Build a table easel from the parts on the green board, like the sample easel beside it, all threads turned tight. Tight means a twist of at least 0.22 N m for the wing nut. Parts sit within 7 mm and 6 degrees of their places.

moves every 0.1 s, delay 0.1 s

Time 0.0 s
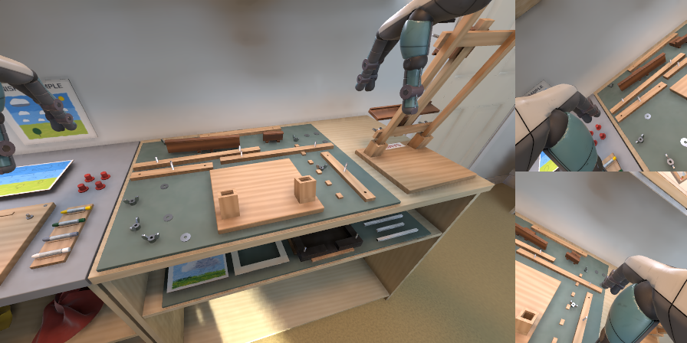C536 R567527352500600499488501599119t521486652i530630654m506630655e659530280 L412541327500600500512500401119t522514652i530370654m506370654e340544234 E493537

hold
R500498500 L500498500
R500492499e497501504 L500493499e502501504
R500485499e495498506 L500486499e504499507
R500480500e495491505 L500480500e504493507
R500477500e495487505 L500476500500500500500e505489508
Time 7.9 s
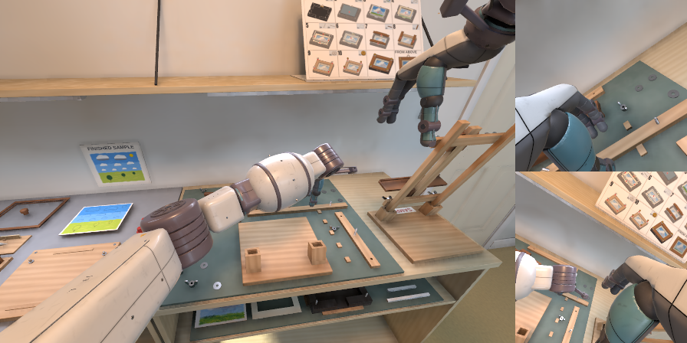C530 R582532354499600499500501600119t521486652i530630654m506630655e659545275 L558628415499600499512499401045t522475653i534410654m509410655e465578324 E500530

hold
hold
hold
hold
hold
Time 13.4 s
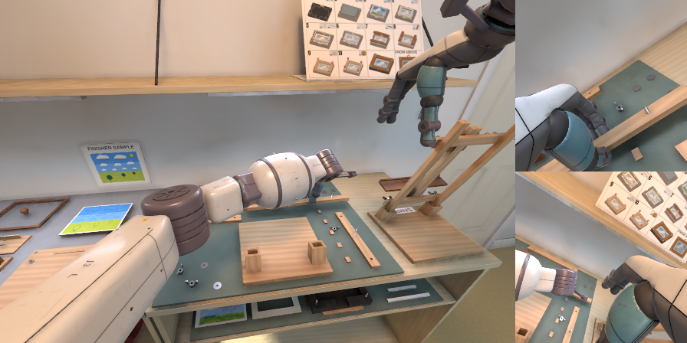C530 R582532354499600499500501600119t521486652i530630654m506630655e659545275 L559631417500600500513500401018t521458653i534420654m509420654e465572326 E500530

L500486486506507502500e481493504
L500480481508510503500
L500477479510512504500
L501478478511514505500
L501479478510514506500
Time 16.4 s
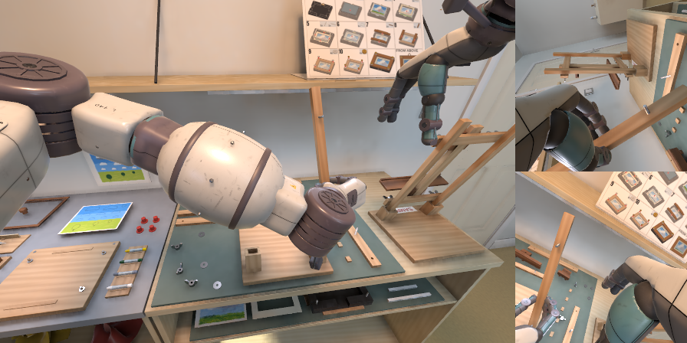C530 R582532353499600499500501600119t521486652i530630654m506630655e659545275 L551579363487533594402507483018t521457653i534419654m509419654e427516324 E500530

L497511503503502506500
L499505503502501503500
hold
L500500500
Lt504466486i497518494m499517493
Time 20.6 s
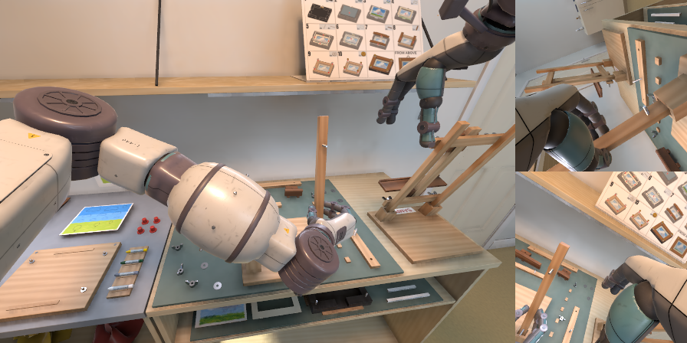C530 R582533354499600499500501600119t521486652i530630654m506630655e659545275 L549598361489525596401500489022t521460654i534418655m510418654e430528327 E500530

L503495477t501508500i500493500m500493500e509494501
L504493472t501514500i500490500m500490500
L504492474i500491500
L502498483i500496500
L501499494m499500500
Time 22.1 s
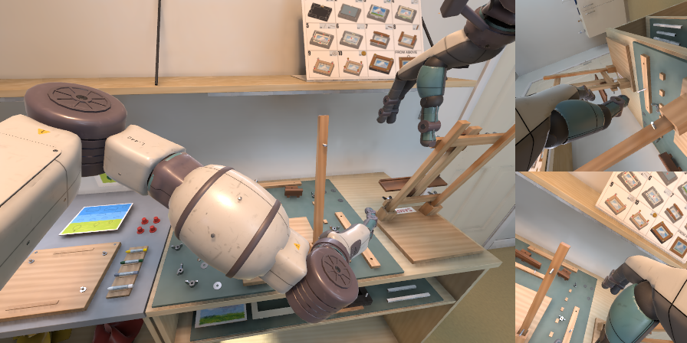C530 R582532354499600499500501600119t521486652i530630654m506630655e659545275 L551595349489524596401500489051t592398610i537332629m507322637e434527327 E500530

Lt492498501i496509509m500512510
Lt497516512i489546531m499558526
Lt488534516i488586533m500610502
Lt475549510i493595520m502610461
Lt461555496i499570502m503571443
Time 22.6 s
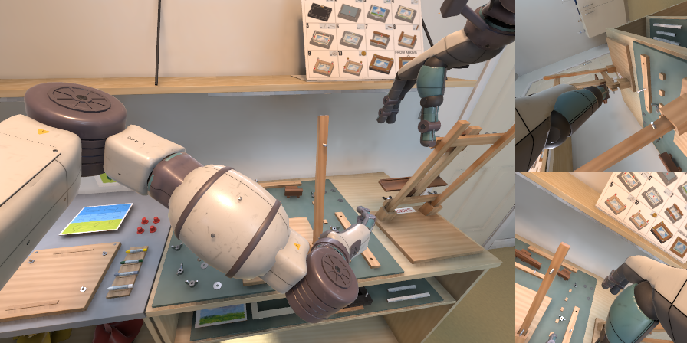C530 R582532354499600499500501600119t521486652i530630654m506630655e659545275 L551595349489524596401500489000t571388605i527368652m505375655e434527327 E500530

Lt469540492i501535495
Lm501505486
Lt490504496i501507498m500501493
L498500500t497502499i501504499m500500495
L489500500498498501500t498501499i501503499e493494498
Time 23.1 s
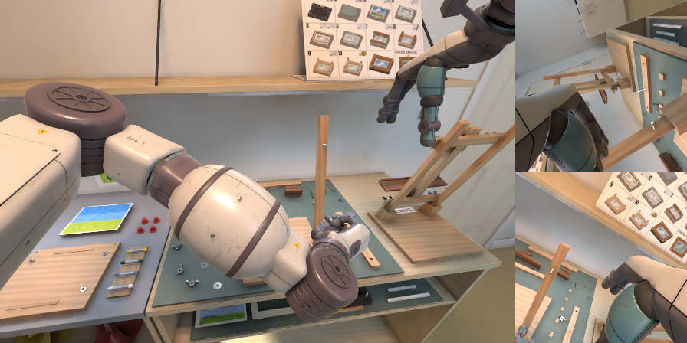C530 R582532354499600499500501600119t521486652i530630654m506630655e659545275 L551594349489524596401500489000t532444601i525437655m508446597e434527327 E500530

L478501502495496501500e483492496
L467501506491492502500e474491494
L459503512488489502500e466491492
L456502517486489501500e463488488
L456503520485489500500e461488486
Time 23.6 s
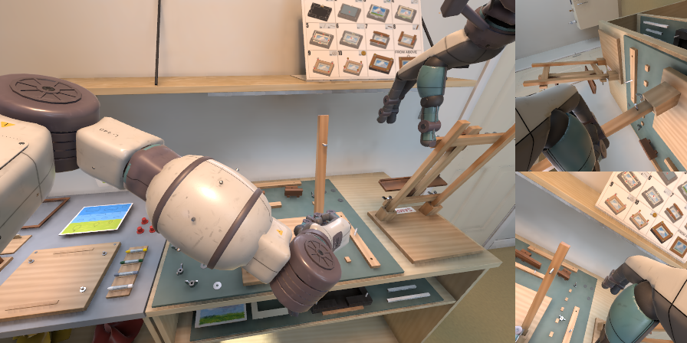C530 R582532353499600499500501600119t521486652i530630654m506630655e659545275 L537596351479535591402495479000t530445600i526440654m508446593e424523325 E500530

L457504524484490500500
L457505528483491499500
L458506531483492497500
L458506533483493496500e460494480
L458507534483496496500e463493480
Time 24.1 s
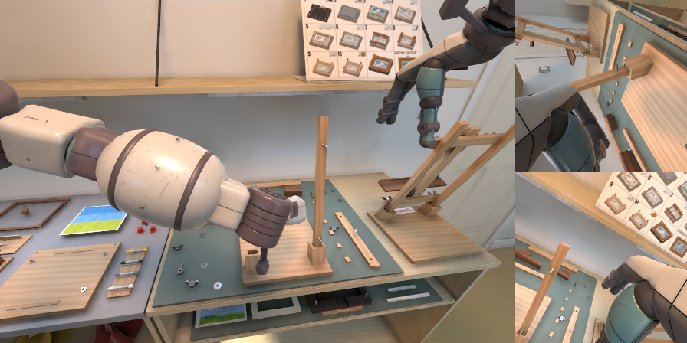C530 R582533354499600499500501600119t521486652i530630654m506630655e659545275 L514600364465559572407488465000t530445600i526440654m508446593e402520316 E500530

L459508535483498495500e466495480
L459508535483500495500
L458510534483501495500
L457511533484503494500
L456509533485504493500
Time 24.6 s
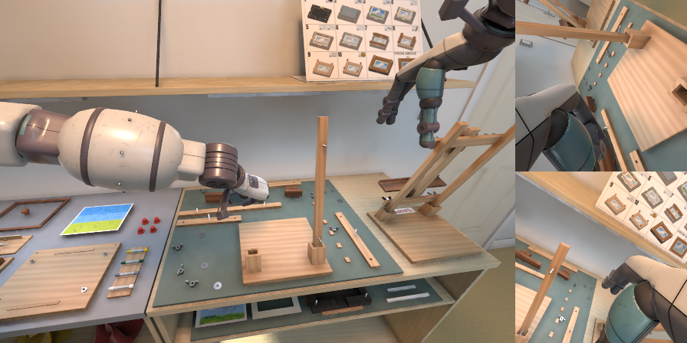C530 R582533354499600499500501600119t521486652i530630654m506630655e659545275 L492606381468581549407484466000t530445600i526440654m508446593e385518306 E500530

L455510532486505493500
L455511530486507494500
L454513528487508494500
L454514526487509495500
L453515523488509495500e497534503
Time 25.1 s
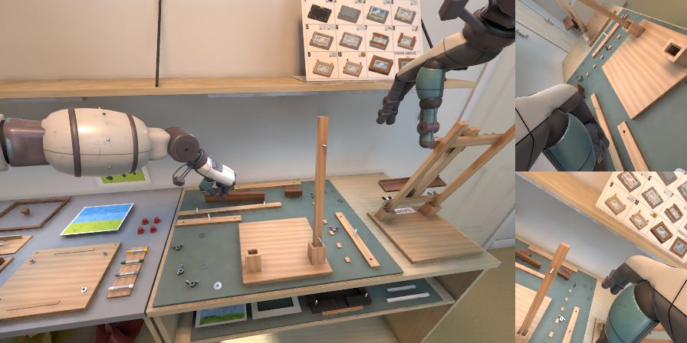C530 R582533354499600499500501600119t521486652i530630654m506630655e659545275 L469612397483594529403488480000t530445600i526440654m508446593e376527302 E500530

L454514521489509496500e503528506
L453515519490509496500e507526508
L452515518491509497500e512524511
L452517517491510498500e519522514
L454520516491510498500e527522519
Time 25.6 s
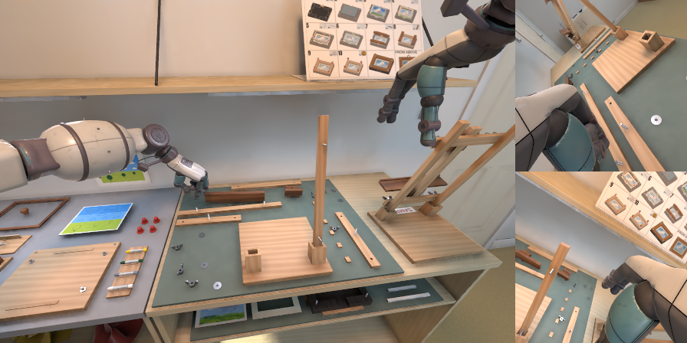C530 R582532354499600499500501600119t521486652i530630654m506630655e659545275 L444619407495599511400495498000t530445600i526440654m508446593e377543304 E500530

L459523513492509498500e531522521
L467524510494507499500
L479522506496504501500
L490518503499502502500
L497509501
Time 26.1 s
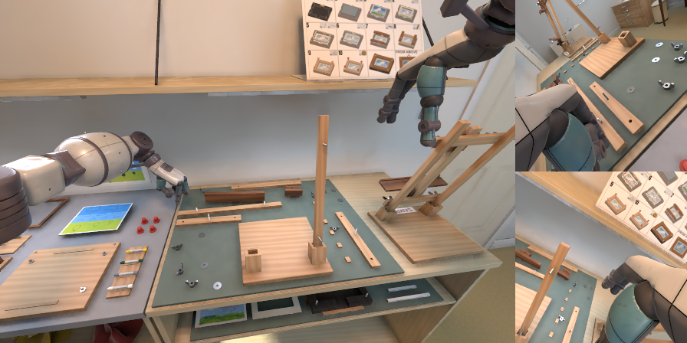C530 R582532353500600499500501600119t521486652i530630654m506630655e659545275 L424630413501600499401501512000t530445600i526440654m508446593e391554313 E500530

hold
L500500500
hold
hold
hold
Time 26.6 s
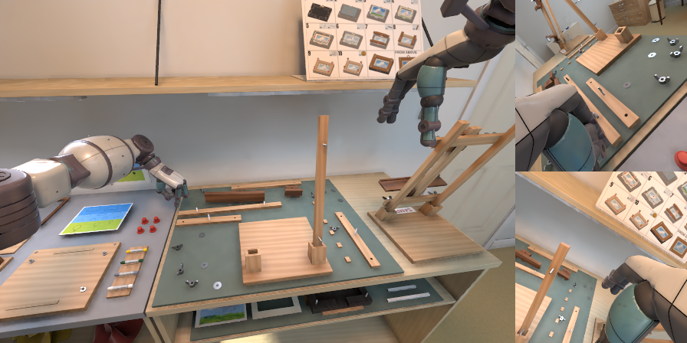C530 R582532354499600499500501600119t521486652i530630654m506630655e659545275 L423632413500600500401500513000t530445600i526440654m508446593e393556314 E500530

L499504496
L497509491
L496512489
L496511491
L498509494
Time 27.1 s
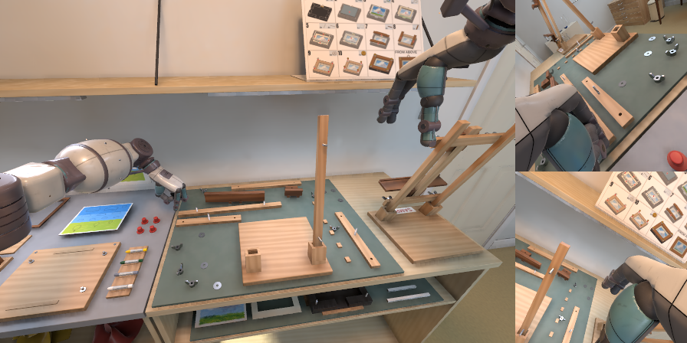C530 R582532354499600499500501600119t521486652i530630654m506630655e659545275 L422636411499600500401499513000t530445600i526440654m508446593e389557312 E500530

L500508498
L500507500
L502507501
L510504502e506499504
L520502503e508497505
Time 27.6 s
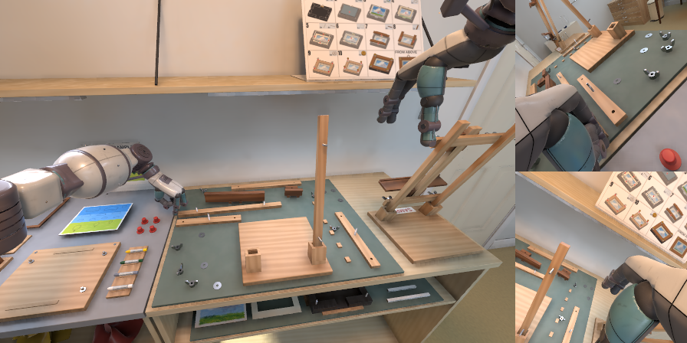C530 R582532354499600499500501600119t521486652i530630654m506630655e659545275 L422640409499600500401500513000t530445600i526440654m508446593e388559311 E500530

L526500504e509498506
L526501503e508500506
L525500504i499499501
L526500504
L526500504
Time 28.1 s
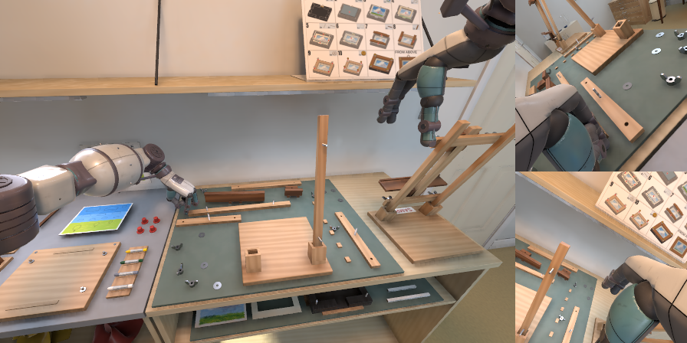C530 R582532353499600499500501600119t521486652i530630654m506630655e659545275 L434640411499600500401499513000t530445600i526441653m508446593e392558313 E500530

L525500503
L525500504
L526500504e513498507
L525501504e513497507
L524499504
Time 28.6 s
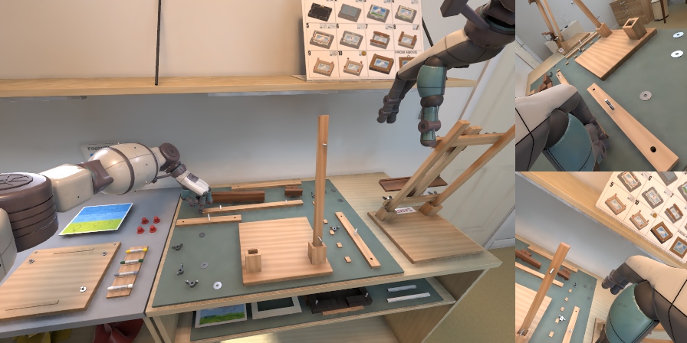C530 R582532354499600499500501600119t521486652i530630654m506630655e659545275 L447640413499600499401499513000t530446600i526441653m508446593e399559317 E500530

L515496502
L505491501
L500489500
L499489500
L501490504
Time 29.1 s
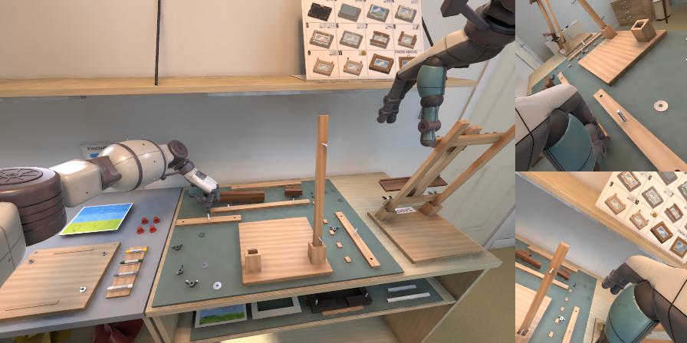C530 R582532354499600499500501600119t521486652i530630654m506630655e659545275 L454638414499600500401499513000t530446600i526440654m508446593e401557318 E500530

L503491509
L505491512
L504491511
L502494506
hold
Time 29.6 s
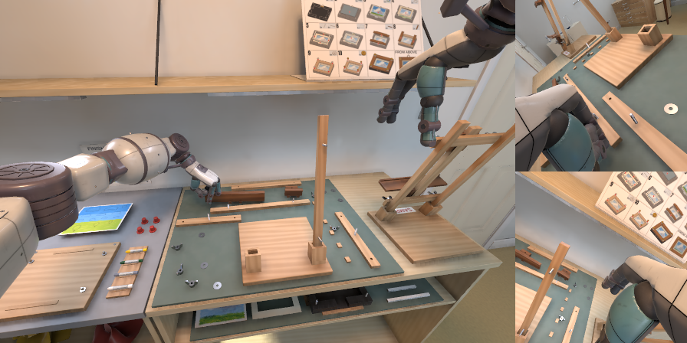C530 R582532353499600499500501600119t521486652i530630654m506630655e659545275 L455632418500600500401500513000t530446600i526440654m508446593e406556320 E500530

L499500500
hold
L500498500
L501488500
L500479500e497486501
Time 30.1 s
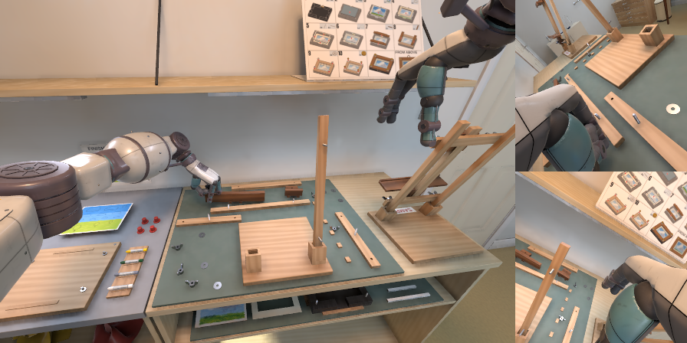C530 R582532354499600499500501600119t521486652i530630654m506630655e659545275 L456631419499600500401499513000t530446600i526440654m508446593e407556321 E500530

L500483500
L500493500
hold
hold
hold
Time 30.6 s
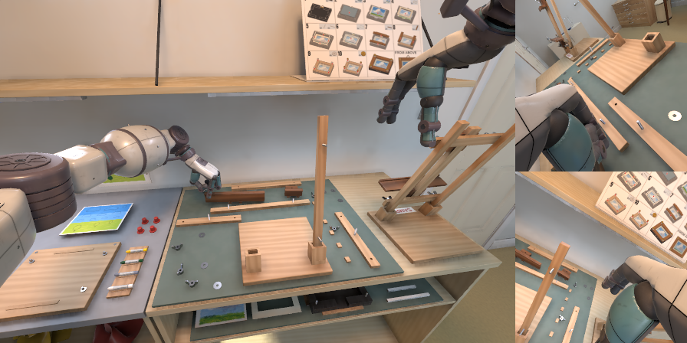C530 R582532354499600499500501600119t521486652i530630654m506630655e659545275 L456626419499600500401499513000t530446600i526440654m508446593e406552321 E500530

hold
Lt500499502i500496501
Lt499501519i498479505m500499514
Lt496520545i500457505m499487538
Lt493555551i504442501m499452556
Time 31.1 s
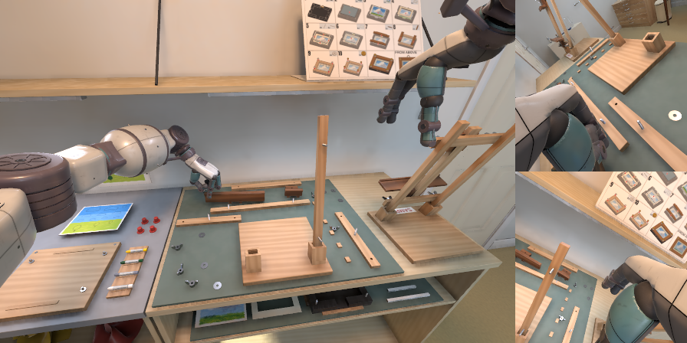C530 R582532354499600499500501600119t521486652i530630654m506630655e659545275 L456626419499600500401499513000t529445610i525430656m508446601e406552321 E500530

Lt493561533i507453497m501429545
Lt496547509i507473496m502447523
Lt498523498i505484496m502470503
Lt499510498m501487500
Lm500491499
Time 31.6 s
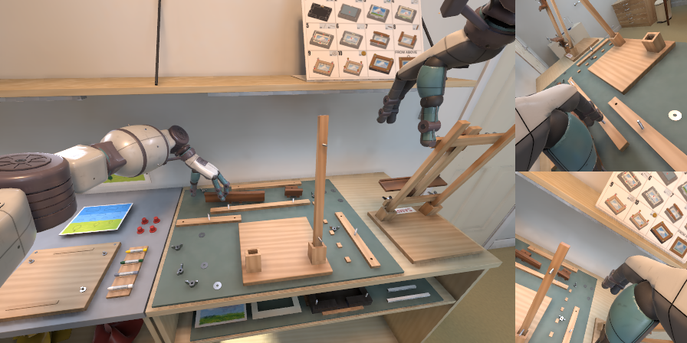C530 R582532354499600499500501600119t521486652i530630654m506630655e659545275 L456626419499600500401499513110t522509653i532380656m509379655e406552321 E500530

L501498500500499500500t500494501i501501500m500505500
L502494499500495499500t500489501i500507500m500511499
L504490497500492498500t500489501i500510500m500512500
L506487493500489498500t500490500i500508499m500510500
L507486490500487497500t500491500i500508500m500510501
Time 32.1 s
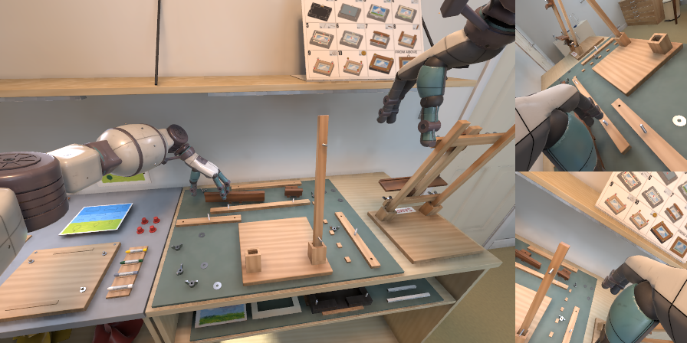C530 R582532354499600499500501600119t521486652i530630654m506630655e659545275 L457623418500600500400500507102t522503653i533380655m509382654e402550319 E500530

L508486489500486497500t500489500i500509500m500510500
L508489490500487497500t500489500i500510500m500511500e474489485
L507491494500490497500t500489500i500510500m500511500e483489490
L505495497500494498500t500490500i500510500m500511500
L502498499500497499500t500491500i500511500m500511500
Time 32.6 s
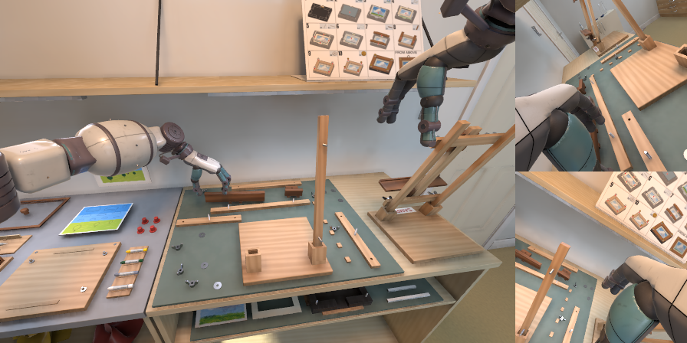C530 R582532354499600499500501600119t521486652i530630654m506630655e659545275 L461617414504600500401504484072t522488653i533394655m509398655e389545312 E500530

Lt500491500i500511500m500505500
Lt500492500i500505500m500505500
Lt500498500i500505500
Lt500497500i500504500
Lt500497499m500502499 B498497501
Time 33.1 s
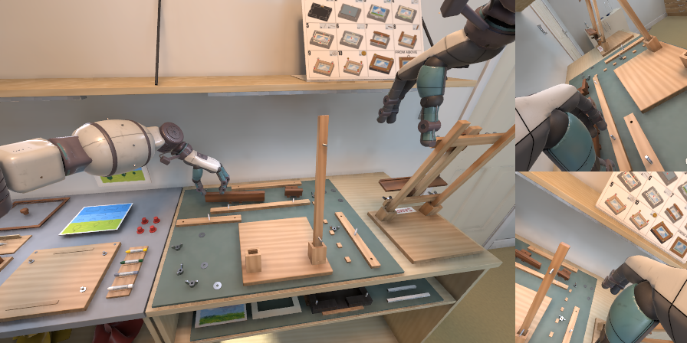C530 R582532354499600499500501600119t521486652i530630654m506630655e659545275 L461616413505600500402505481048t522476653i533406655m509409655e388544312 E500530

Lt500501500i500501500m500501500 B496492503
Lt500499500m501500500 B494486505
Lm500499500 B492481506
L503499499t500499500 B489476507
B488472509
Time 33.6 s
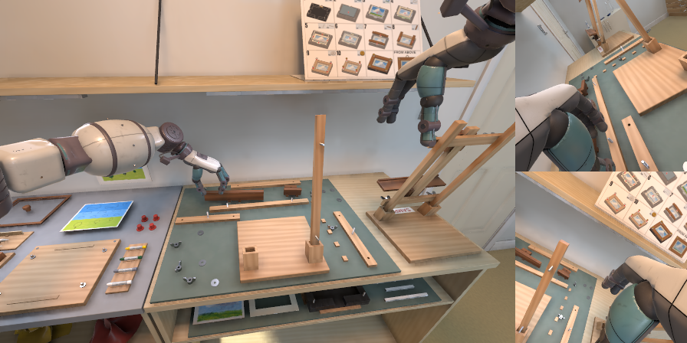C530 R582532354500600499500501600119t521486652i530630654m506630655e659545275 L461617413505600500402505481045t522475653i533409655m509410654e388544311 E500530

B486469510
B485467511
B484465512
B484463513
B483462513
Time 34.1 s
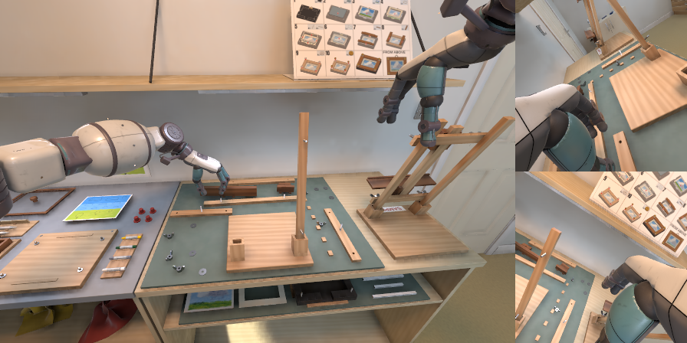C530 R582532354500600499500501600119t521486652i530630654m506630655e661545275 L461617413505600500402505481045t522474653i533409655m509409654e390544310 E500530

B483462512
B484464512
B485466511
B486468511
B487470510
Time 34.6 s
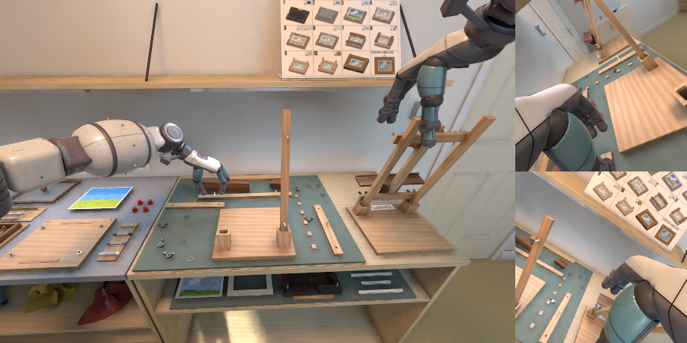C530 R582532354499600499500501600119t521486652i530630654m506630655e659545275 L461616413505600500402505481045t522474653i533409655m509409654e388544312 E500530

B488474509
B490479507
B492484505
B495488504
B497493502
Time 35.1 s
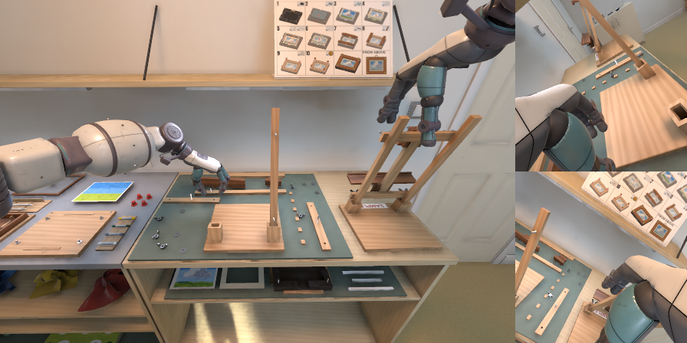C530 R582532354499600499500501600119t521486652i530630654m506630655e658545275 L461616413505600500402505481045t522474653i533409655m509409654e387544312 E500530

hold
hold
hold
hold
hold
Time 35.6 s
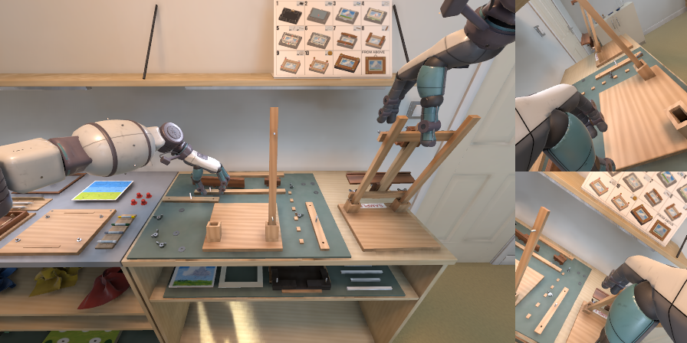C530 R582532354499600499500501600119t521486652i530630654m506630655e659545275 L461617413505600500402505481045t522474653i533409655m509409654e388544312 E500530

hold
L504497499500495499500
L508495499500490499500
L512493502500485499500
L517492505499482498500
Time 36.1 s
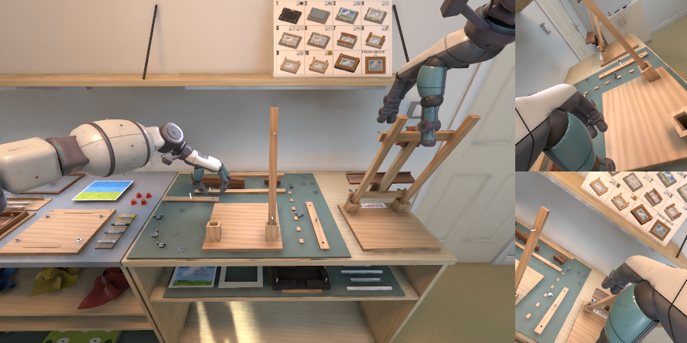C530 R582532354499600499500501600119t521486652i530630654m506630655e659545275 L463616413506600500403506475045t522474653i533409655m509409654e386543310 E500530

L520493508499481498500e502482500
L521495511499481498500e507480503
L522497514499481499500
L522499516499481499500
L523499518500481500500
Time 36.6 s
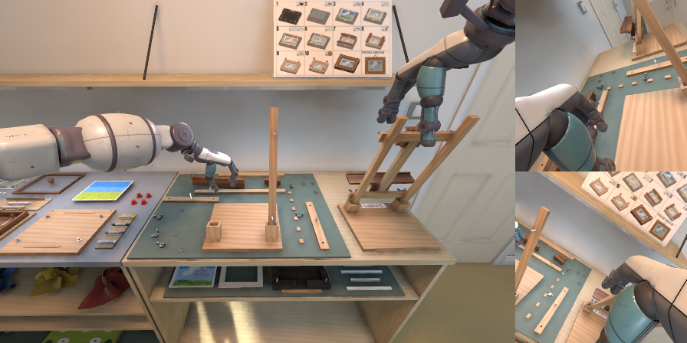C530 R582532354499600499500501600119t521486652i530630654m506630655e659545275 L473613418508600500418507443045t522474653i533409655m509409654e389534312 E500530

L522499519500481500500e529472512
L523501520499481500500
L523502521499480501500e540475514
L523504522499480502500e540485514
L522505523499481502500e539493513
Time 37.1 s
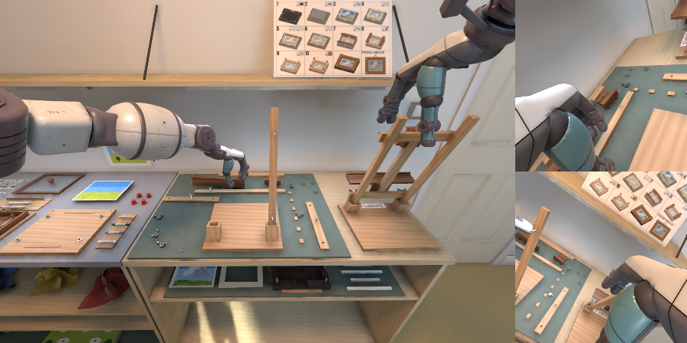C530 R582532354500600499500501600119t521486652i530630654m506630655e659545275 L485613428508600500443504418045t522474653i533409655m509409654e405522318 E500530

L521509523499481502500e540501514
L521509525500480503500e540509514
L520515524500480504500e541519515
L518518524500481504500e541525514
L515522521500482503500e537530512
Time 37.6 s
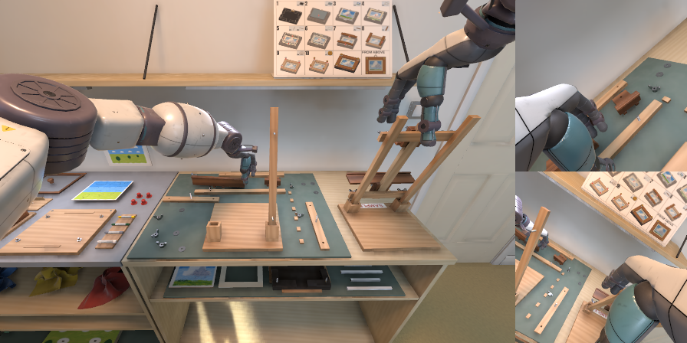C530 R582532354500600499500501600119t521486652i530630654m506630655e659545275 L496618440505600499476500403045t522474653i533409655m509409654e425525326 E500530

L511525517500484503500e531532508
L506524511501488503500e522528505
L502519505501492503500e513522503
L500510501e506512502
L499504500500498501500e502505500
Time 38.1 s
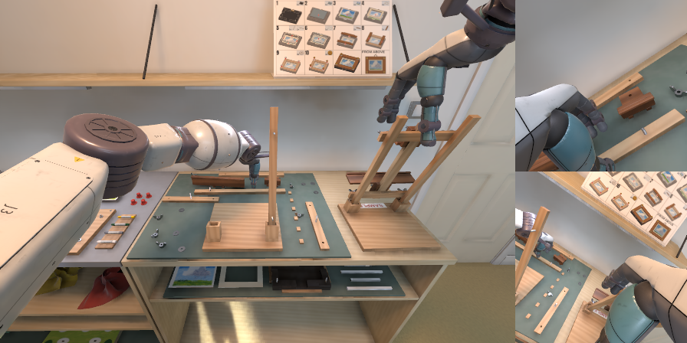C530 R582532353499600499500501600119t521486652i530630654m506630655e659545275 L501629447500600499500499400045t522474653i533409655m509409654e439540329 E500530

hold
hold
hold
hold
hold
hold
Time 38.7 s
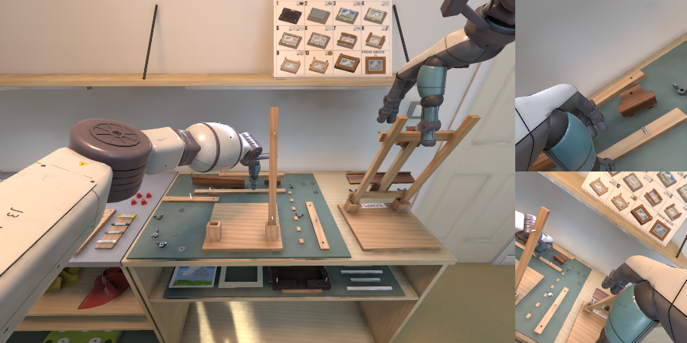C530 R582532353499600499500501600119t521486652i530630654m506630655e659545275 L501630448500600499502499400045t522474653i533409655m509409654e440541329 E500530

hold
L500512500
L500523500501501500500
L500527500
L500521501
L500515500
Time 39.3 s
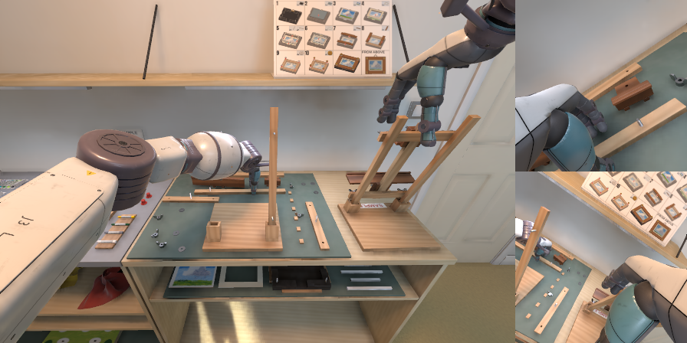C530 R582532353499600499500501600119t521486652i530630654m506630655e659545275 L501638448500600500501500400045t522474653i533409655m509409654e440546329 E500530

L501509499
hold
hold
Li500501500
Lt500501500
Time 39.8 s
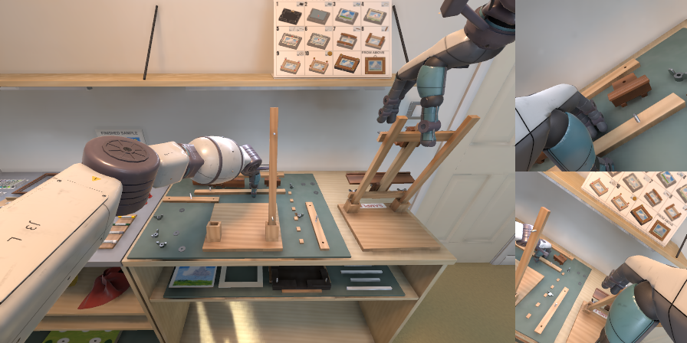C530 R582532354499600499500501600119t521486652i530630654m506630655e659545275 L501641448500600500501500400044t521473653i533409655m509409654e441549330 E500530

Lt500499500i500502499m500501500
Lt500496500i500506500m500504500
hold
Lt500496500m500504500
Lt500495500i500505500m500504500
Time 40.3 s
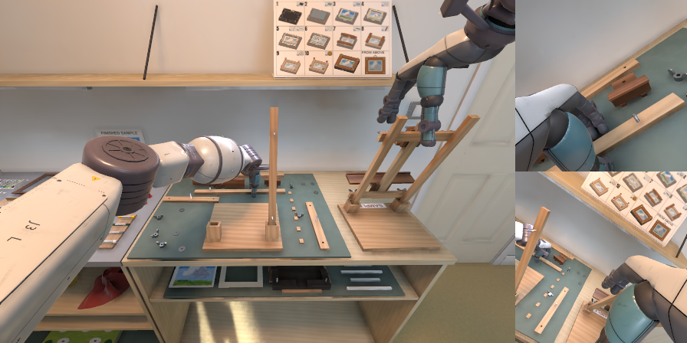C530 R582532354499600499500501600119t521486652i530630654m506630655e659545275 L501641448500600500501500400039t521473653i533414655m509413654e441549330 E500530

Li500506500m500504500
Lt501494500i500506500m500504501
Lt501494500i500506500m500504501
Lt501493499i500501499m500505500
Lt501492499m500506499
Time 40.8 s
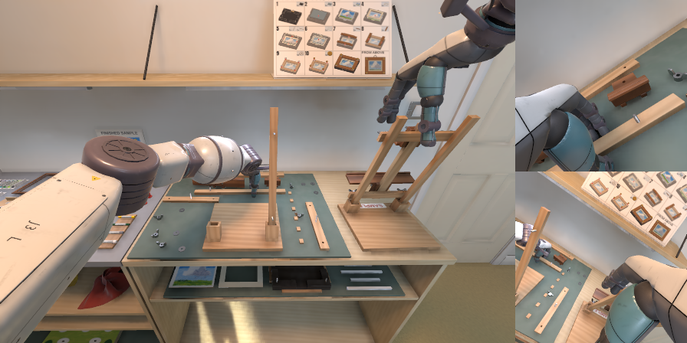C530 R582532354499600499500501600119t521486652i530630654m506630655e659545275 L501641448500600500501500400032t521472654i533421655m509419655e441549330 E500530

Lt501491499m500506499
Lm500502500
Li500499500m500499500
Lt500492499
Li500499501
Lt500492499i500499500
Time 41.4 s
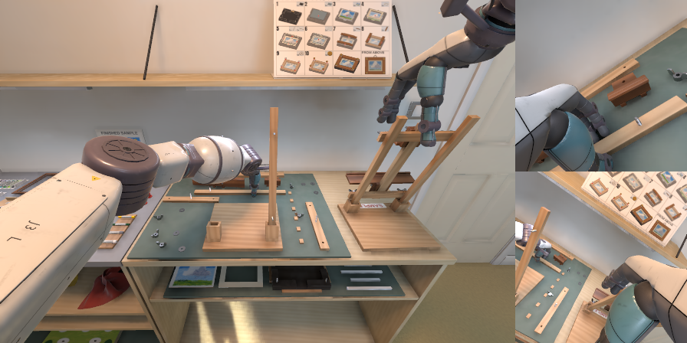C530 R582532354499600499500501600119t521486652i530630654m506630655e659545275 L501641447500600499501499400026t521467654i533419654m509422654e441549330 E500530

Li500499500
L499504502t501493500
Lt501493499
Lt501486496i500505499m500506498
Lt503472491i499512497m499513495
Lt504463486i498517495m499517493
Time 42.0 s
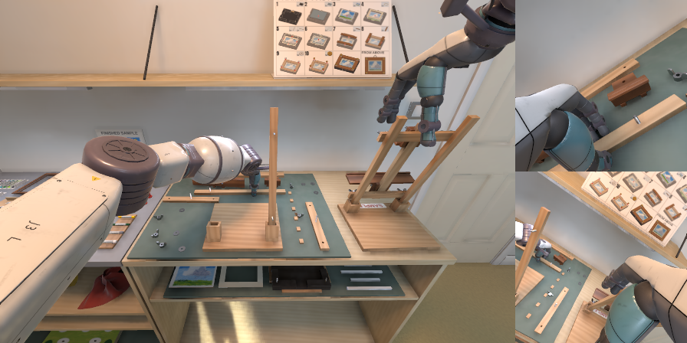C530 R582532354499600499500501600119t521486652i530630654m506630655e659545275 L501641448500600499501499400021t521463653i533421654m509422654e441549330 E500530

Lm499517493
hold
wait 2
L500498501
L500492501e499491500
L500483502e498486500
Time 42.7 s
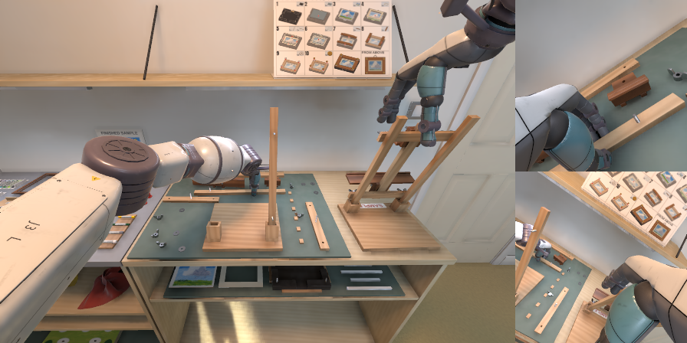C530 R582532354499600499500501600119t521486652i530630654m506630655e659545275 L501641447500600500501500400018t522461653i533423654m509423654e441549330 E500530

L500478500e496486500
L500481499m498518492e497489500
L500486500
L500494500
hold
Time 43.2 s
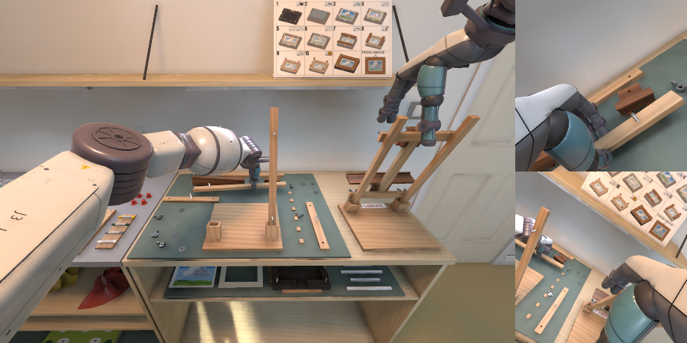C530 R582532354499600499500501600119t521486652i530630654m506630655e659545275 L501632448500600500501500400018t522461653i533423654m508423655e440543330 E500530

hold
hold
hold
hold
hold
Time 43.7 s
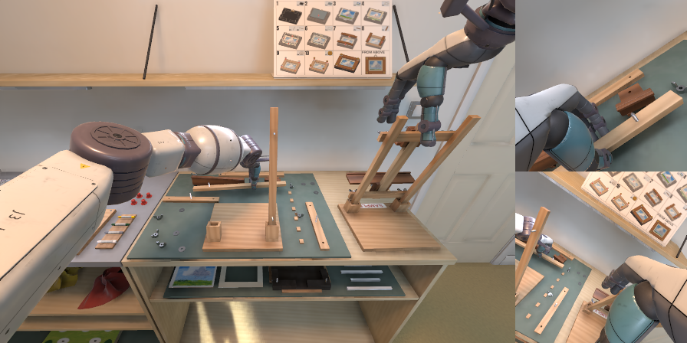C530 R582532354499600499500501600119t521486652i530630654m506630655e659545275 L501632448500600500501500400018t521461653i533423654m508423655e439542330 E500530

L500499499
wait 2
L499500500
hold
L497494498501502500500
L492482494503506500500t503467487
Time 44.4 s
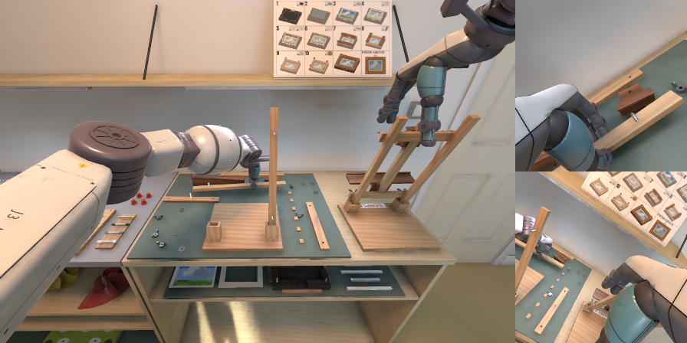C530 R582532354499600499500501600119t521486652i530630654m506630655e659545275 L501631447500600500501500400018t521461653i533423654m508423655e439542329 E500530

L482470488506509500500
L473464480508512499500e443466485
L467464473509514500500e437466480
L466466469509516501500e435470474
L470472467510516502500e438480472
